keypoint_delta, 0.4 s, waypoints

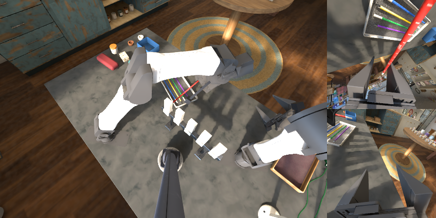R 430 505 307, -27 35 90, 77 -48 42, 75. L 163 507 409, 7 78 62, -58 -48 66, 37. Camera 627, 0 88 48, 100 0 0

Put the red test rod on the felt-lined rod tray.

R500500500500500500500500500 L447480556596556402606478396
